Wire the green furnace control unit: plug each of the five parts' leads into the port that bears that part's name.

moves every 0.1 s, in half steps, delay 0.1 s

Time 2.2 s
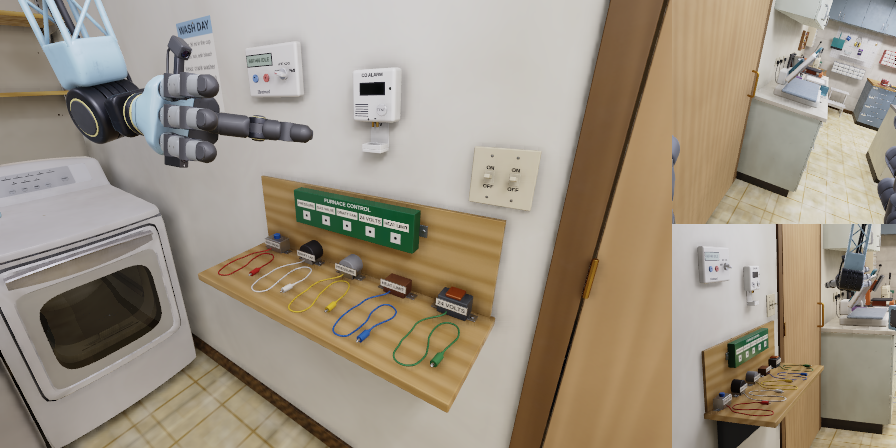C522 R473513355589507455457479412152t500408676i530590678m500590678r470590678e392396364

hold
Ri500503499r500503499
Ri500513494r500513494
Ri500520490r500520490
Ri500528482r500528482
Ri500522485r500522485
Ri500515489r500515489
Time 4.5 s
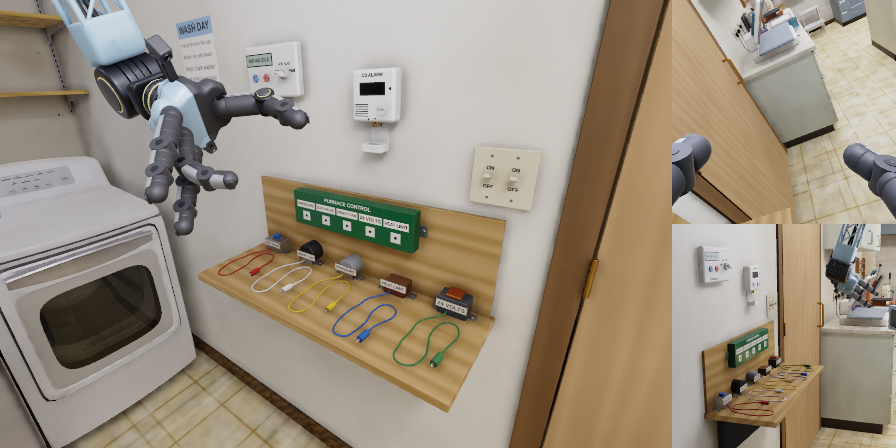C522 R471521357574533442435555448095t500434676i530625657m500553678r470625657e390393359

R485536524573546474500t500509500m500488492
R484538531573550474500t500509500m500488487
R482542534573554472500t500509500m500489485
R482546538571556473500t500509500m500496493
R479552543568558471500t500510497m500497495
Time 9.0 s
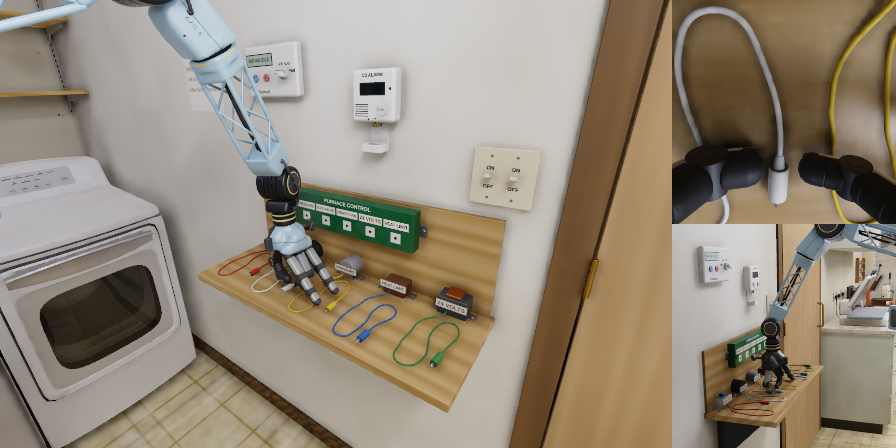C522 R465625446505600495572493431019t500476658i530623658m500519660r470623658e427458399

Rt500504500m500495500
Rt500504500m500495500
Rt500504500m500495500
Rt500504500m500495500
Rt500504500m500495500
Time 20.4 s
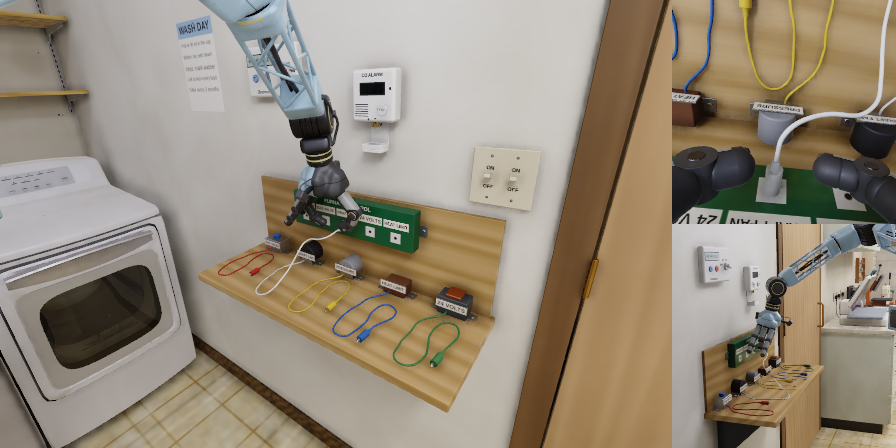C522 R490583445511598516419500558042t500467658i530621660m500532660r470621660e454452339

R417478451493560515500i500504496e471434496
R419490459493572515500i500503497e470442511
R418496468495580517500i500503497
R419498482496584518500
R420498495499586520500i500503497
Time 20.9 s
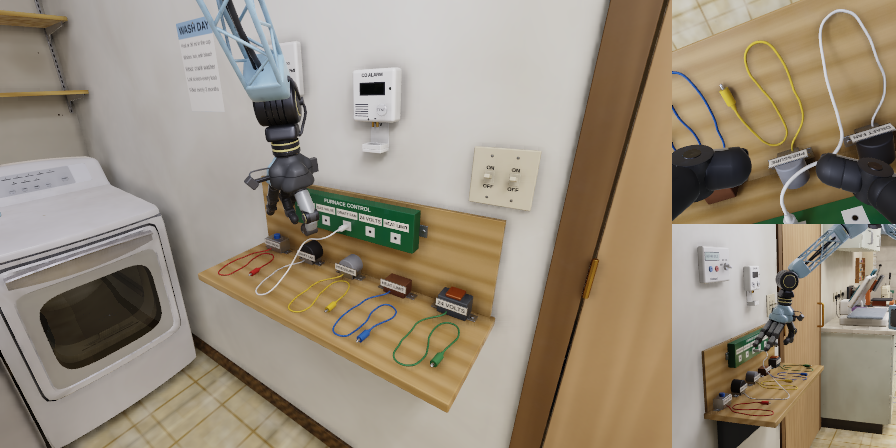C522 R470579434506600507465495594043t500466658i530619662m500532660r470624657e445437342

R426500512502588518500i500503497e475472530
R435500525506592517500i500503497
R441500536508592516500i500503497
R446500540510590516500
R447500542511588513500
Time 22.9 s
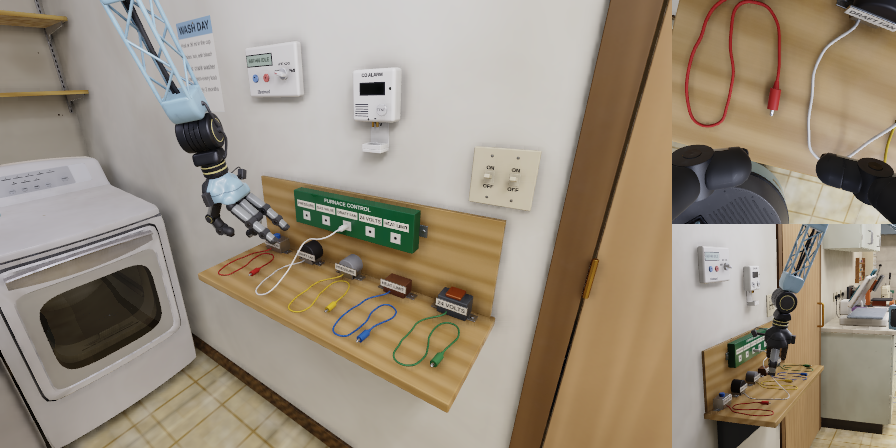C522 R431598460517598510588490453043t500466658i530624657m500532660r470624657e393429408

R515578518500504500500
R514568516
R510550516
R508530510
hold
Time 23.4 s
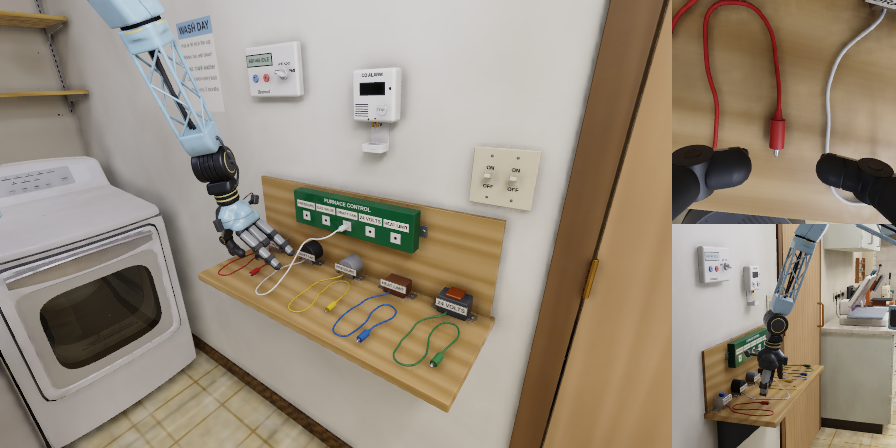C522 R434614465517598509586490449043t500466658i530624657m500532660r470624657e395443416

R502502499
R498500501
hold
Rt500502500
R501502502t500505500m500496500
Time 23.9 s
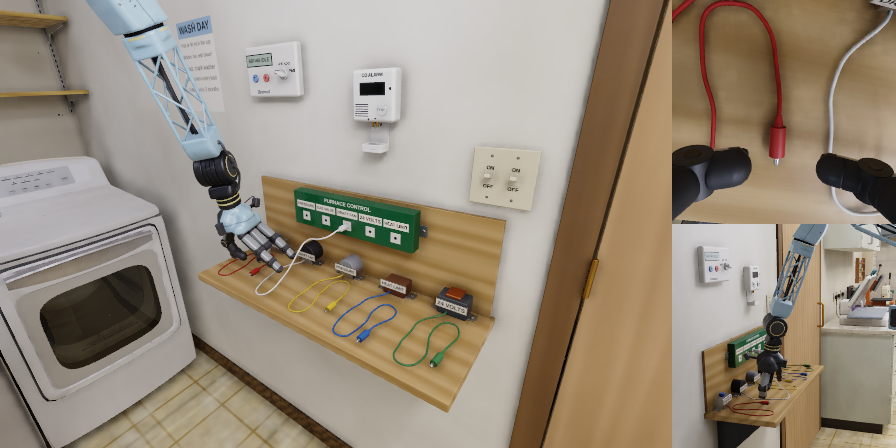C522 R435616465518598510586490450043t500466658i530624657m500532660r470624657e395443416

R504508505t500506500m500495500
R506518511t500505500m500495500
R509528514t500504500m500495500
R510532517t500503500m500495500
R513530519m500495500
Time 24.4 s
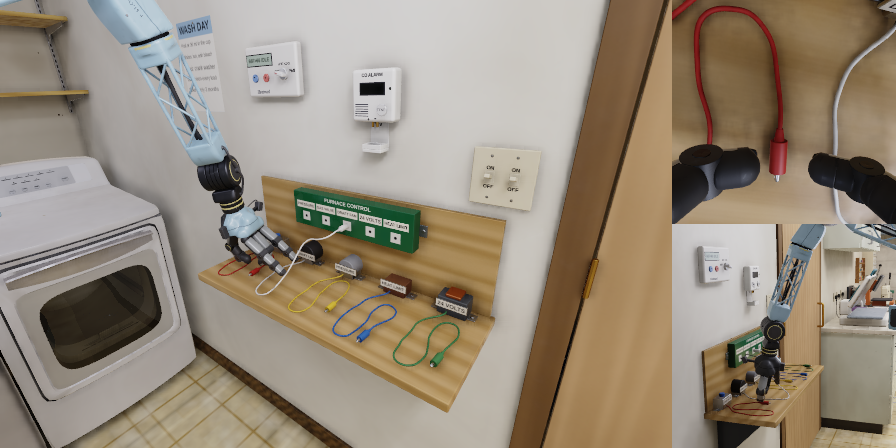C522 R436621468517598509586490450030t500472658i530624657m500525660r470624657e397449418

R511526513t500503500m500495500
R507520508t500503500m500495500
R503514503t500504500m500495500
R501510502m500495500
Rt500504499m500495500
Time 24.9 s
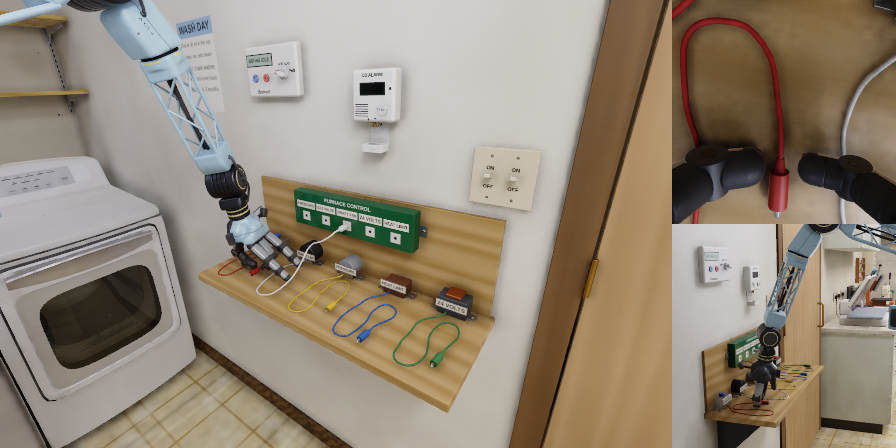C522 R438626470517598509586490450019t500476658i530624657m500518660r470624657e398454420

Rt500504499m500495500
Rt500504499m500495500
Rt500504500m500495500
Rt500504500m500495500
Rt500504500m500495500
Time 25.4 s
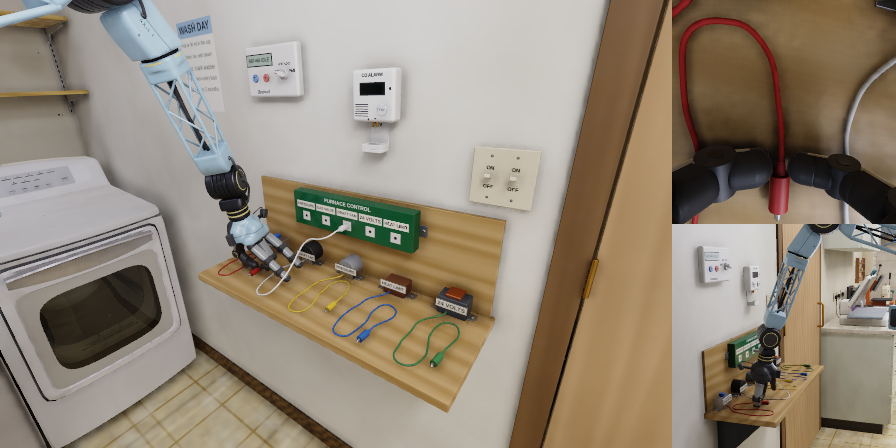C522 R438626470518598510586490450007t500481658i530624657m500511660r470624657e398454420

Rt500505500m500495500
Rt500505500m500497500
R499500498t500505500m500499500
Rt500503497i500499501m500493495r500499500
Rt500509493i500494505m500482488r500496503
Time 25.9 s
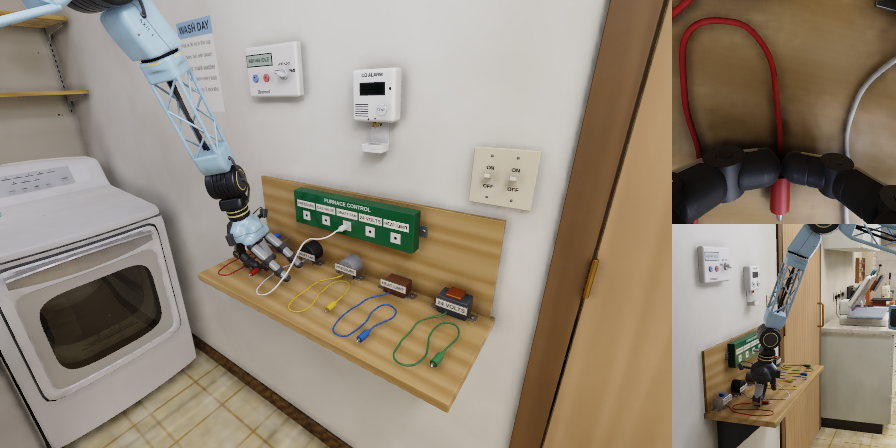C522 R438626470518598510586490450000t500486658i530624657m500508660r470624658e398454420

Rt500506495i500493506m500486491r500495504
Rt500507496i500492506m500486492r500492506
R500498500i500492506r500492506
R500490500t500506497i500492506m500489494r500492506
R499480498i500492505m500490494r500492505
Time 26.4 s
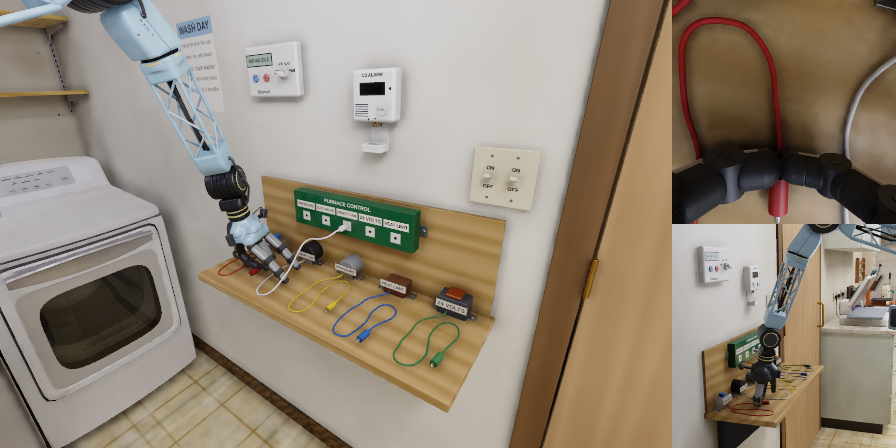C522 R438625470518598510586490450000t500485657i530613666m500507660r470614665e398454420

R496464495t500505497i500492505m500491495r500492505e497470486
R492448488t500505498i500492505r500492505e493452479
R484428480500496500500t500504498i500492505m500492496r500492505e489432468
R479412471500486500500i500492505r500492505e492416454
R477402466500466500500i500492504m500493496r500491504e511408430
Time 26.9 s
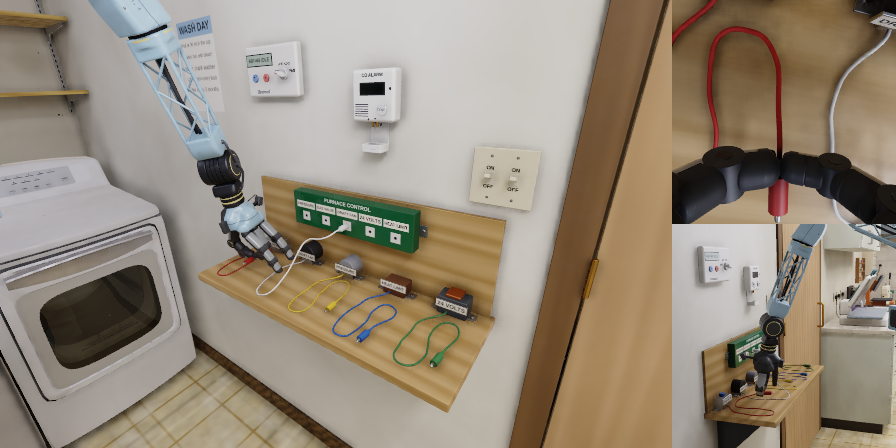C522 R435611467518598511588489453000t500485658i530602673m500507660r470602673e396440414

R483404464498448501500t500505497m500492495r500493504e536412411
R493418469496440501500t500506497m500491495r500495502e557434403
R502434476496440501500i500497501m500489494
R506444481497440503500t500507496m500488493e568468410
R508448482497440503500t500508496m500487492e567478413
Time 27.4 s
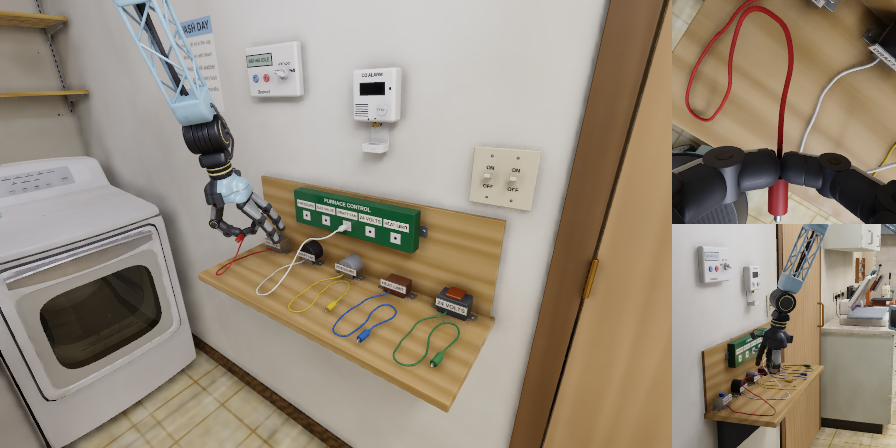C522 R433591460511598516599489500000t500485658i530595676m500506660r470595676e406424393

R515456482494440502500
R520462484494438502500
R524466485494438502500
R529472479492430501500
R533480473491422499500
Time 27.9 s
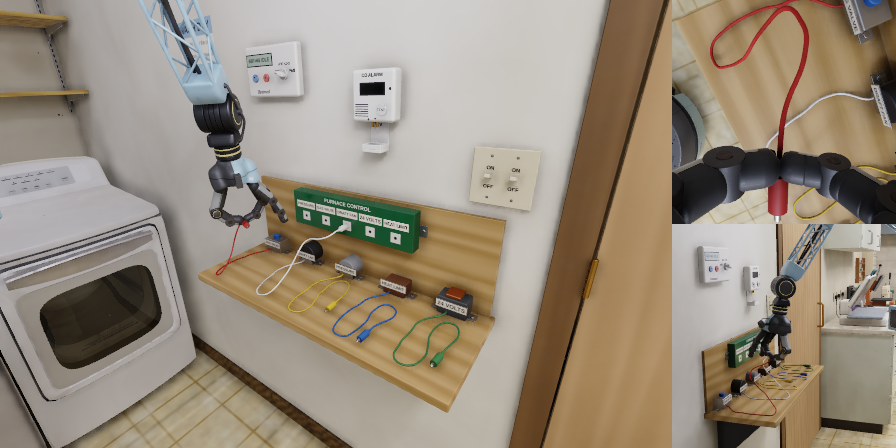C522 R437581455502599514584491553000t500485658i530594676m500506661r470595676e423424373

R537490472491414499500
R539496471490412497500e566544440
R539500471492410494500e558544449
R542500474493408492500
R546500479495406491500
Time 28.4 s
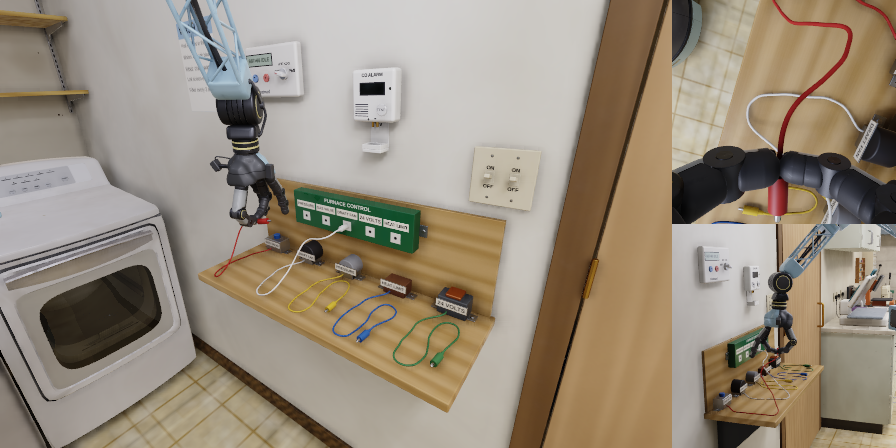C522 R447580448498600506522495598000t500485658i530594676m500506661r470595676e438433359

R550502484495408491500
R554502489497408491500e534538469
R558504496499410490500e534542471
R559512500500412489500e535548473
R561518506501420491500e532550478
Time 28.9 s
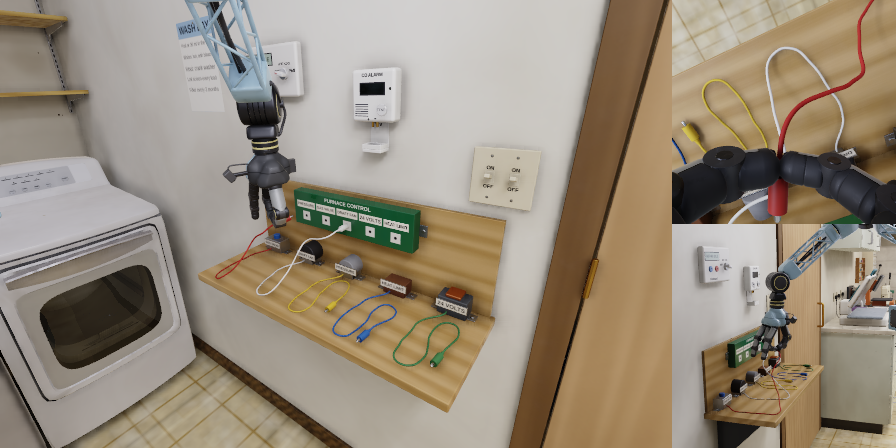C522 R462582446503600504438499579000t500485658i530594676m500506661r470595676e447444351

R557528511502440493500e528552490
R552532520502460495500e523552505
R544536527501480496500e517550517
R536534530
R528532530
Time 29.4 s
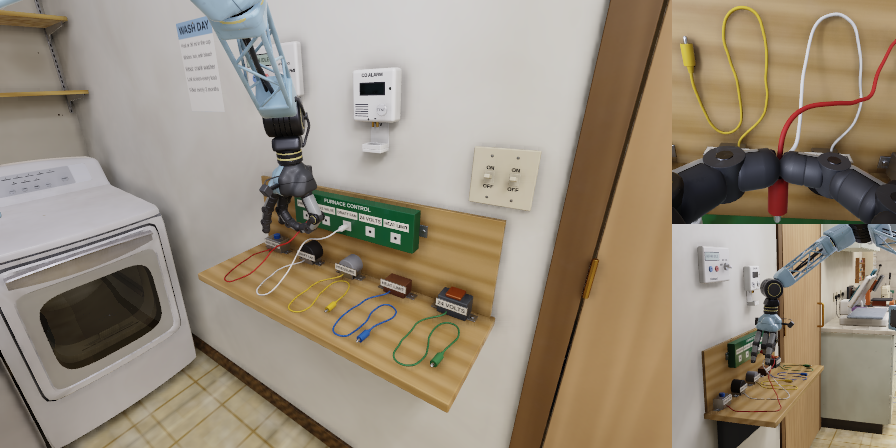C522 R473589451504600505420500561000t500485658i530594676m500506661r470595676e453457353

R521528524t500507496m500488493
R514520516t500506497m500490494r500499501
R508512510m500491495
R504504505t500504498m500493496
hold
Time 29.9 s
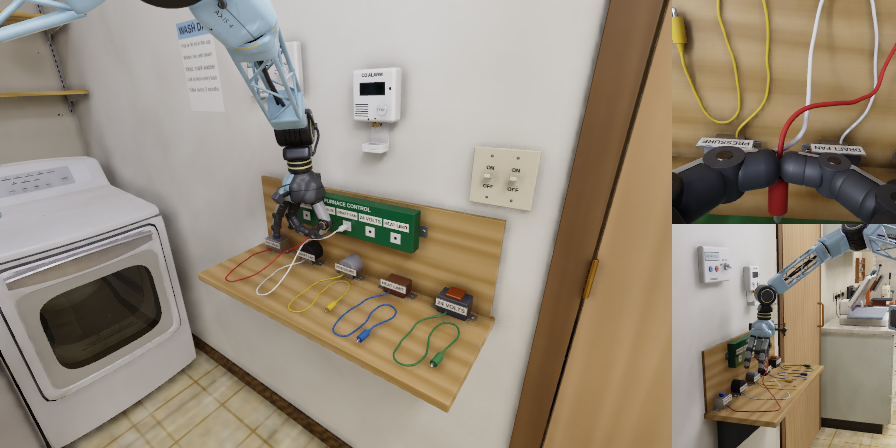C522 R477594456504600505421500561000t500485658i530594676m500507661r470594677e453463357

Rr500501499
R499500498i500501500
hold
R501500502
R503498503
R505496509
R508496512
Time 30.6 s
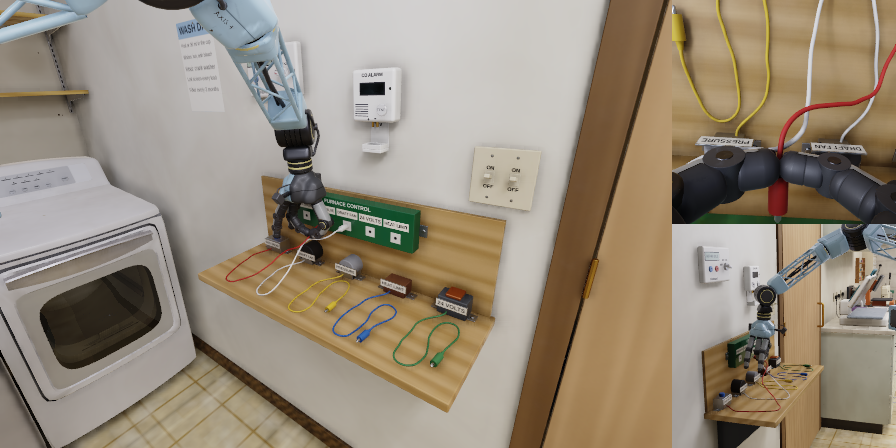C522 R477594456505600505421500561000t500485658i530595676m500507661r470595676e453463357

R511496513
R511496513
R511494513
R509496514
R506498511
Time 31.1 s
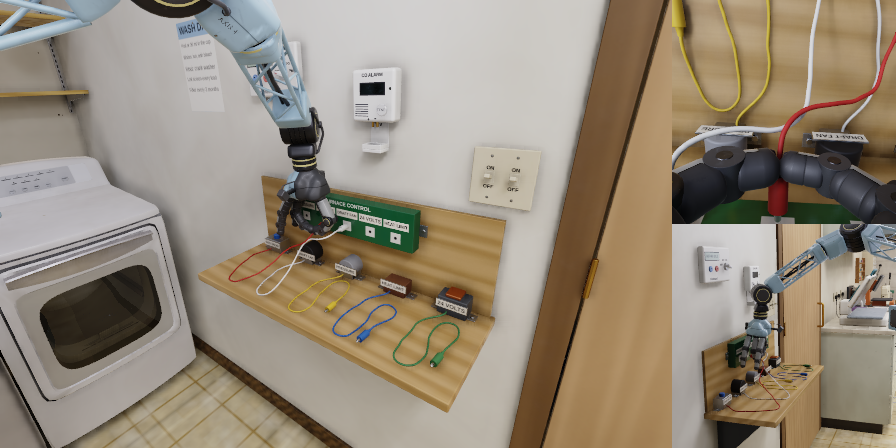C522 R480593459505600505421500561000t500485658i530595676m500507661r470595676e453465360

R505498507
hold
R503496501
R501492502t500505497m500492495
R501486504t500506497m500490494
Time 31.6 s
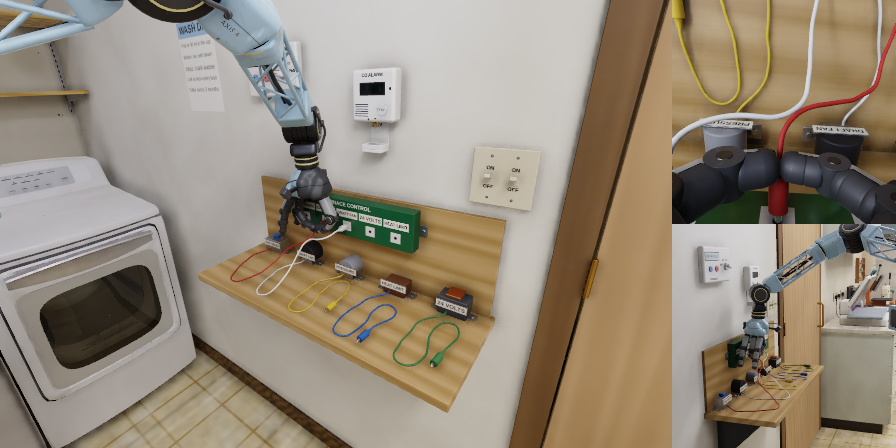C522 R481593461505600505421500561000t500485658i530595676m500507661r470595676e453465360

R501482504t500507496m500489493
R501480504i500499500m500488493
R501484504t500509495m500486492
R503488503
R503494503m500486491
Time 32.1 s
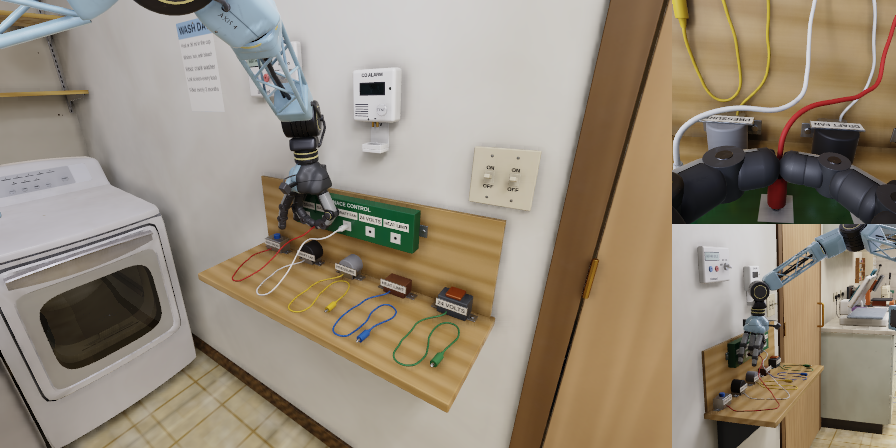C522 R480589461504600505421500561000t500485659i530594676m500506661r470595676e452463360

R503496503502500499500t500510494
hold
hold
R504496505504498499500
R505496509507494495500
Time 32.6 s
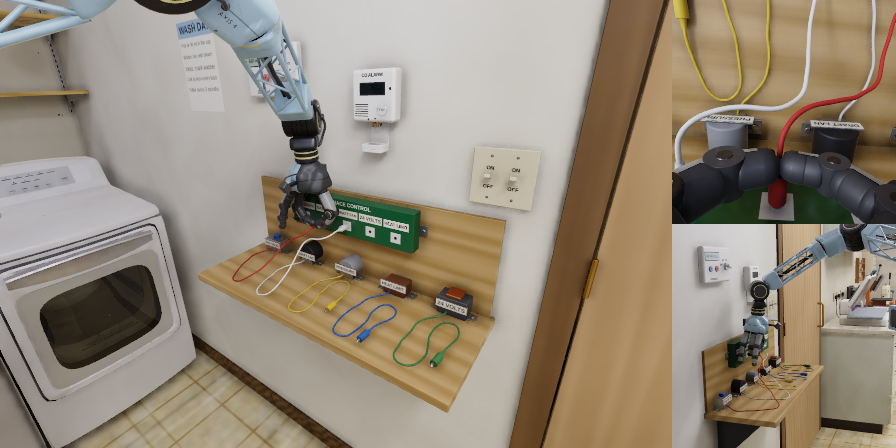C522 R480589461504600505421500561000t500485659i530594676m500507661r470595676e452463360

R508496512510492492500
R512496517512490492500
R513496519511492494500e505504485
R515496518509492495500
R516496520507496495500
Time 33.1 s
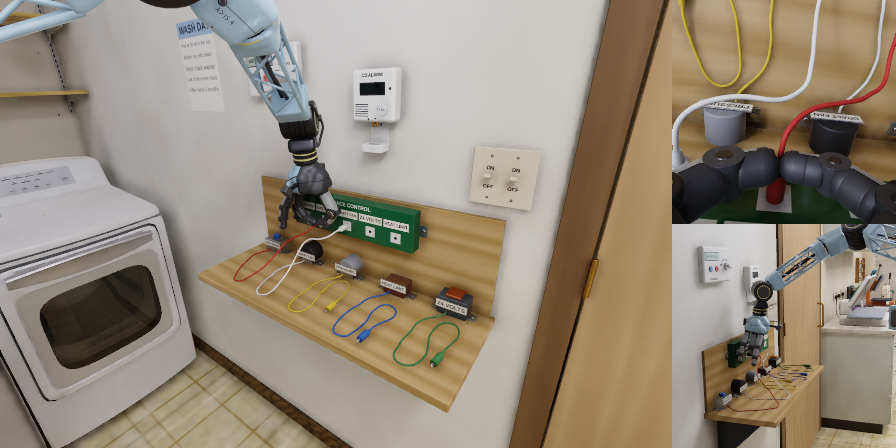C522 R481589462508599513417500556000t500485659i530594676m500507661r470595676e453463357

R519496523
hold
R516496522
R512496517
R508496512
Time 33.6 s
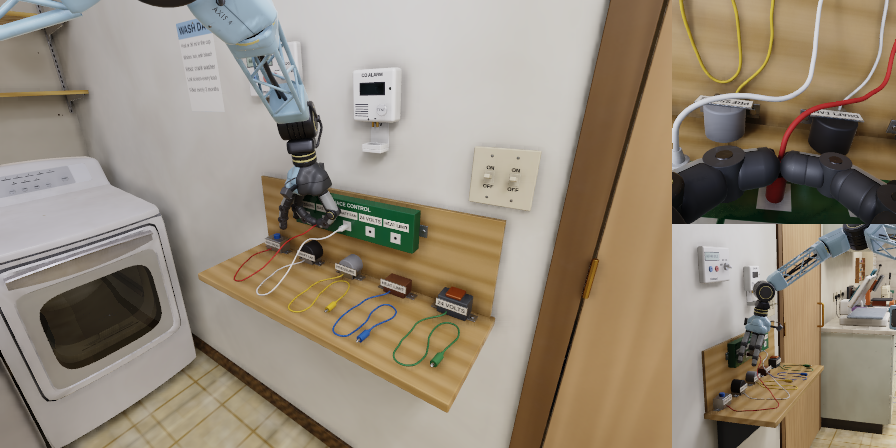C522 R481589462509599514417500556000t500485659i530594676m500507661r470595676e453462356

R504496505
R500496500
R497496499
hold
hold
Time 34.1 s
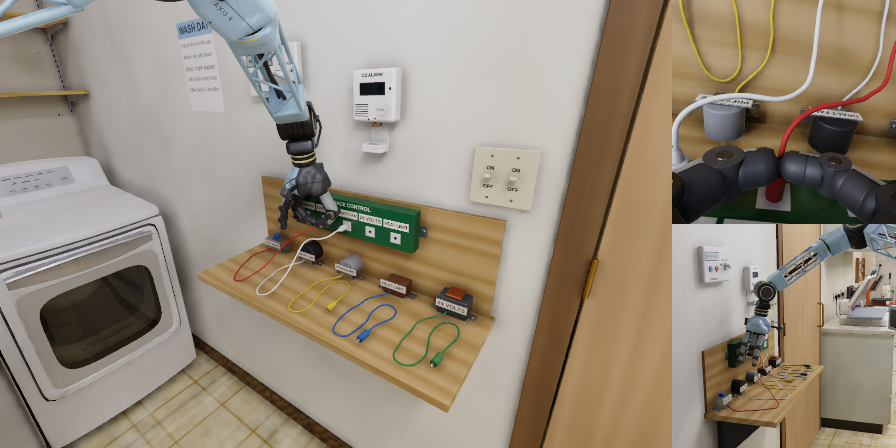C522 R481589462510598515417500555000t500485660i530594676m500507661r470595676e453461355

hold
R500498500503498497500t500508494i500503499m500488492r500502499
R500496500507498495500t500497497i500514493m500503497r500513494
R497490497507500495500t500486499i500519489m500519499r500522487
R493482492t500482499i500521487m500525500r500521487
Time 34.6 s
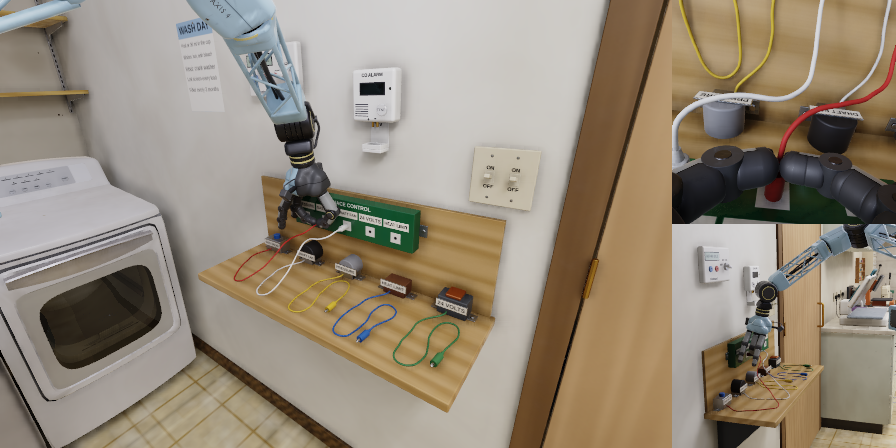C522 R481589462512598518416500555005t500482658i530605671m500510659r470606671e453459354

R480472473501502502500t500483500i500518487m500522501r500516489
R466466453498508505500t500490500i500512491r500511491
R458462430494526508500i500507494e484440461
R452466417491546512500e479436465
R456478412491568516500r500505496
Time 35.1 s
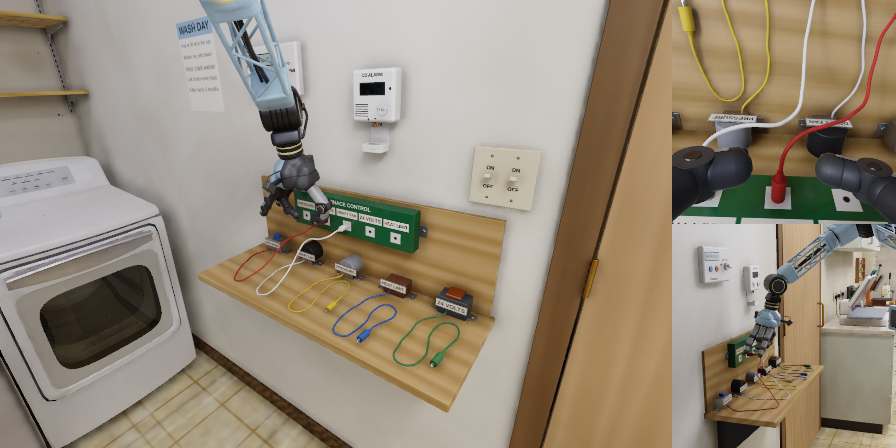C522 R473581449510598514427498568043t500466658i530624658m500532660r470620661e449446346

R460490412492586520500i500501499r500505496
R473496412495598521500
R485500416497606522500r500503497e483462470
R505500430502610523500e490476467
R522502450506612523500e496484470
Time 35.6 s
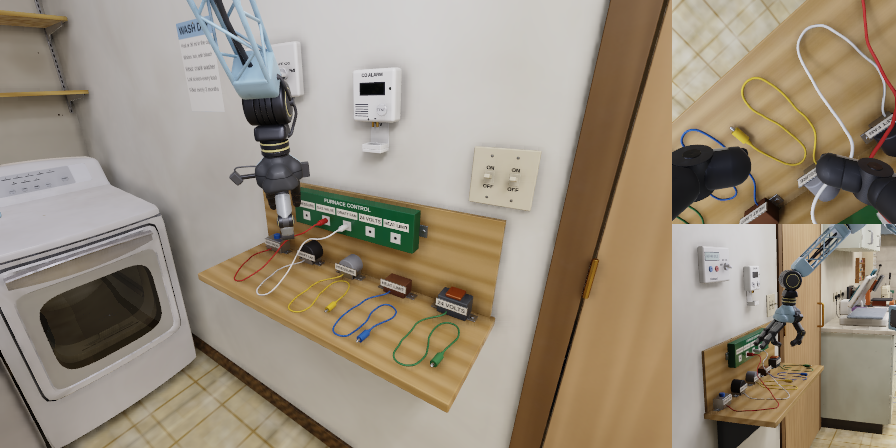C522 R467579428501600507504493600044t500465658i530625657m500532660r470624657e444434340

R534500465511612519500e493482475
R536500470512610515500e491480480
R536500470512610511500e479470495
R536500470513610508500
R532506472510606503500
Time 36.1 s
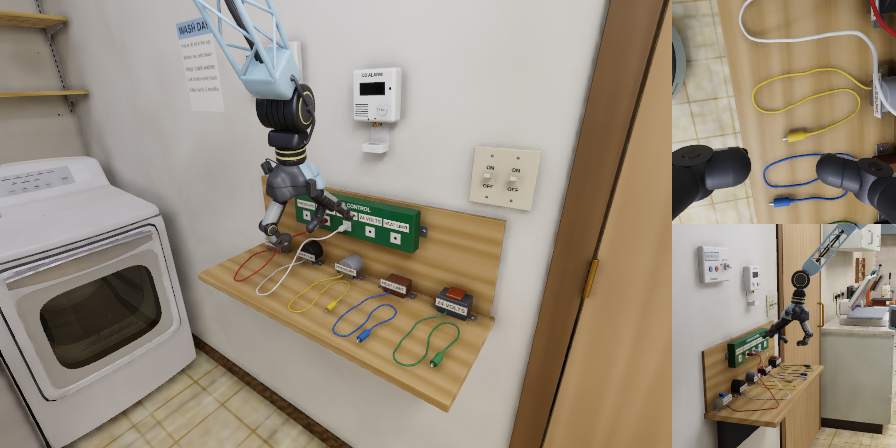C522 R476579420501598518586490550044t500465658i530625657m500532660r470625657e440427337

R529514475506600500500
R525526481502594499500
R522540486502586499500
R522548490500578500500
R521562495498570501500
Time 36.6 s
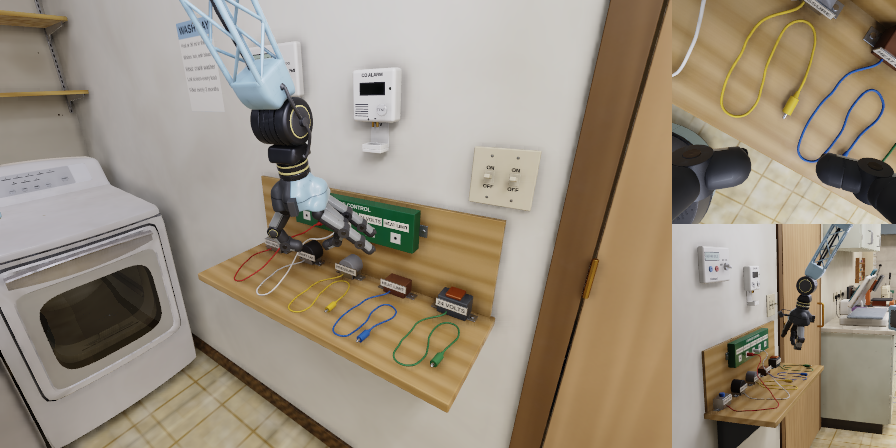C522 R483587415514598515595491471044t500465658i530625657m500532660r470625657e430423357

R522576503497560499500
R519586510497540499500
R517588517499520498500
R514582516499506498500
R512576515
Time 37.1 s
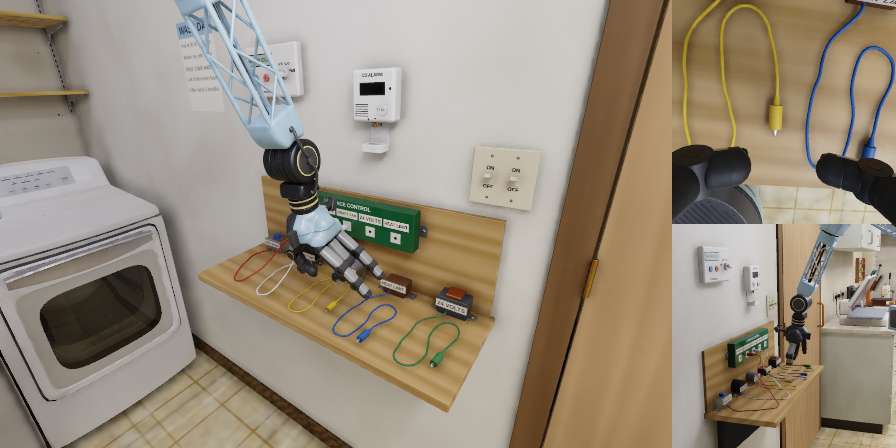C522 R489607417518598509581491442044t500465658i530625657m500532660r470625657e432438376

R508556516e516550526
R504538511e512534517
R503518503e505516509
Re501506504
R500500500
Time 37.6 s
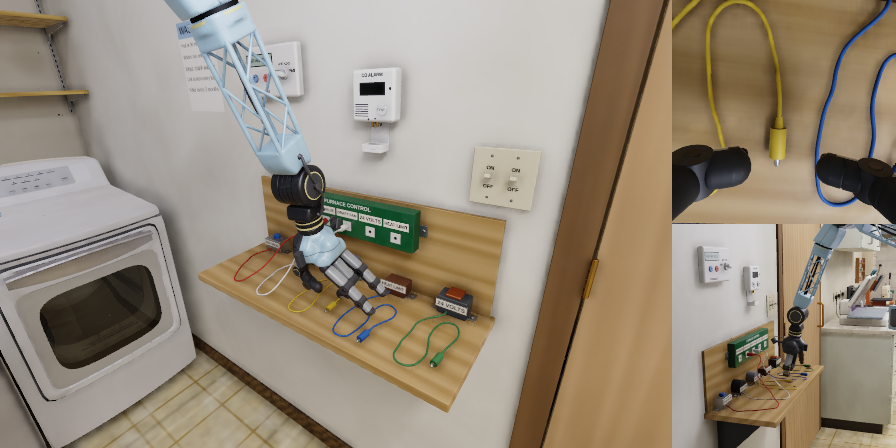C522 R490616420518598509581490443044t500465658i530625657m500532660r470625657e435446380

hold
hold
R503506501t500504500m500497500
R505512507t500507500m500495500
R508522512498500501500
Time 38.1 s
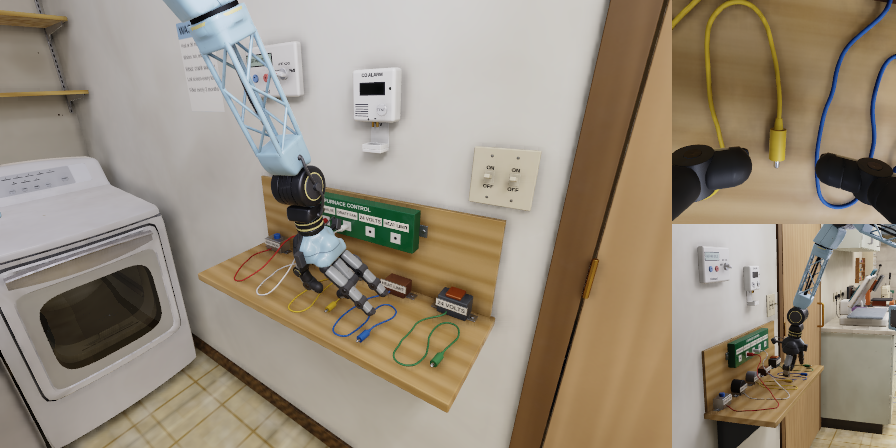C522 R490617420518598509581490443039t500468658i530625657m500530660r470625657e435447380

R512528515m500495500
R514532514t500503500m500495500
R514530514m500495500
R508524512t500503499m500495500
R503518508t500503499m500495500
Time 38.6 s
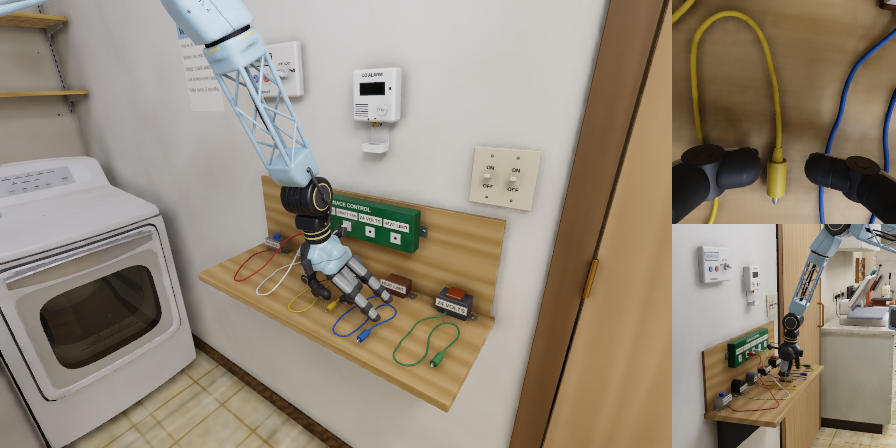C522 R493624424518598508581490443027t500473658i530625657m500523660r470625657e437455383

R503510503t500504499m500495500
R502506499m500495500
R499504498t500504500m500495500
Rt500504500m500495500
Rt500504500m500495500
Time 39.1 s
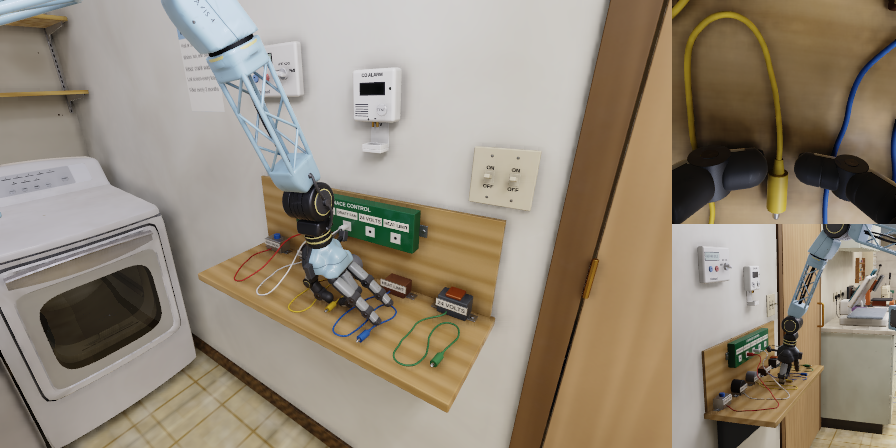C522 R494626424518598508581490443015t500478658i530625657m500516660r470625657e438456384

Rt500504500m500495500
Rt500504500m500495500
Rt500504500m500495500
Rt500505500m500495500
Rt500505500
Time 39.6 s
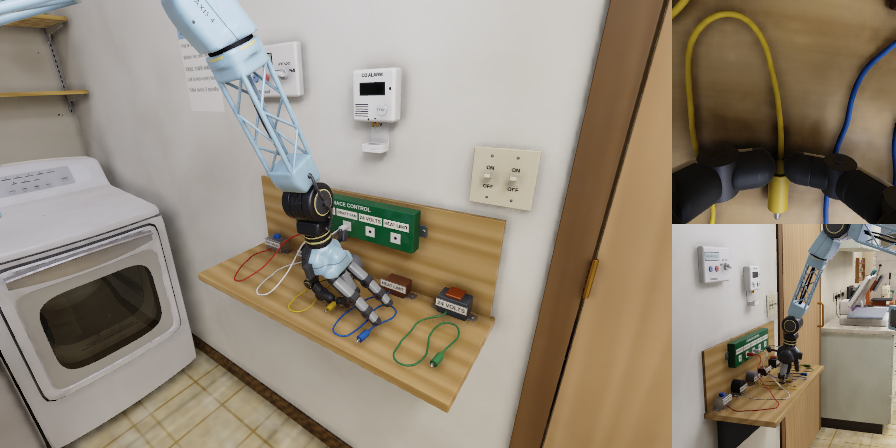C522 R494626424518598508581490443003t500483658i530625657m500509660r470625657e438456384

Rt500502500m500499500
R500500500t500504497i500497503m500493495r500497503
Rt500501498i500494505m500495497r500493506
Rt500503498i500493506m500494497
Ri500493505
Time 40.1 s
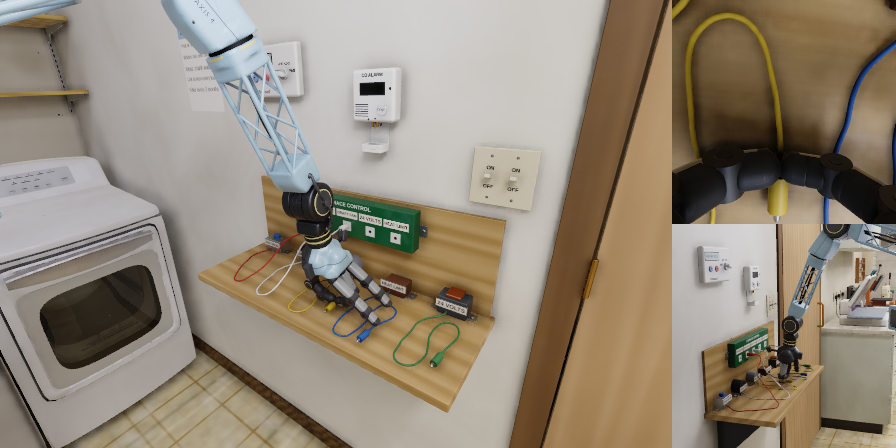C522 R494626424518598508581490443000t500485657i530620661m500507660r470620661e438456384

R500494500i500492506m500494497r500495504
R500488500t500504498i500492506m500493496r500493505
R497474497t500505498i500492505m500492496r500492506
R495458493i500492505r500492505
R491436486500498500500i500492505r500492505
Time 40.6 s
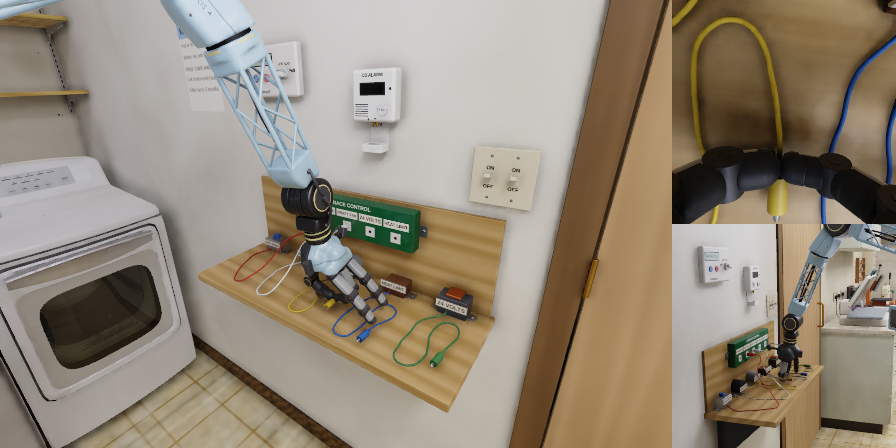C522 R493621424518598508581490443000t500485658i530608669m500507660r470611668e436452383

R484418478500492500500t500504498i500492505m500493496r500492505
R478406474500478500500i500492505r500492505e487416439
R474398475498456501500i500493504m500492495r500493504e498416410
R472402482496436501500t500505497m500491495e510428386
R472410493497420503500t500506497m500490494r500497501e520448378
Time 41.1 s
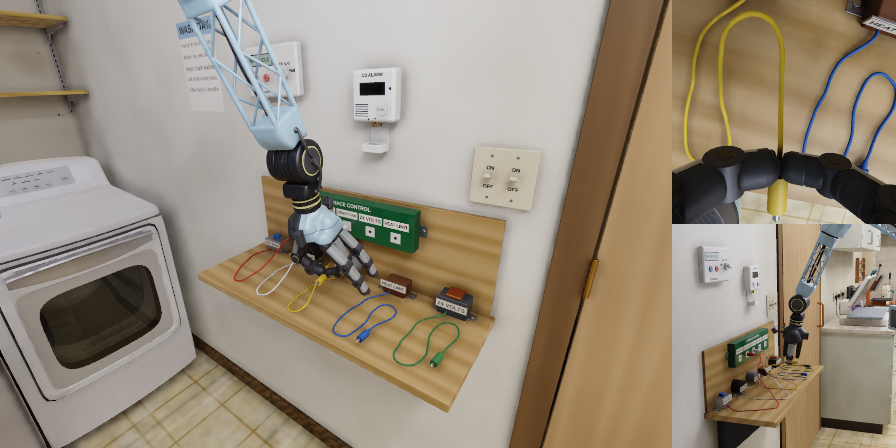C522 R487598419516598512594489467000t500485658i530598675m500507660r470600674e434432366

R470418504495412504500t500507496m500489493r500497501e525468381
R466428518493404505500i500499500m500488493r500497501
R461436529491398503500m500487492r500496501
R454458538491394503500i500498500
R448476546490390501500t500508495
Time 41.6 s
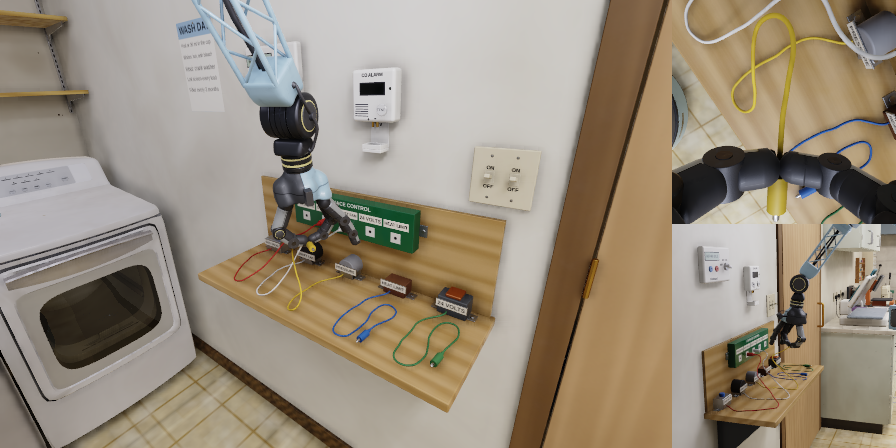C522 R478581423503599513587491549000t500485658i530596676m500507660r470594676e439428345

R445492547489388498500e526538495
R445498547490388495500e520536510
R445500549491390493500e517534519
R449500554493390492500e514532527
R456502562494392489500e512534534
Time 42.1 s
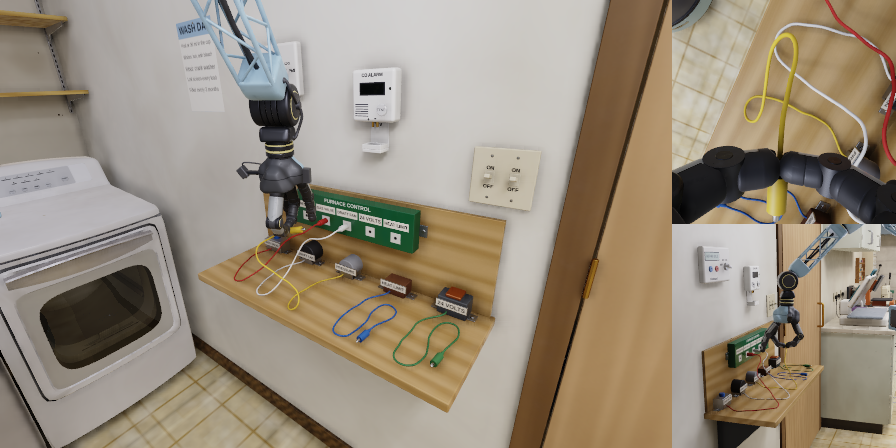C522 R464580436499600504506496600000t500485658i530595676m500507660r470594676e444436347

R463504568496392489500
R471508574499396490500
R481514572501406491500
R490526567502428493500e517554534
R499532562502450495500
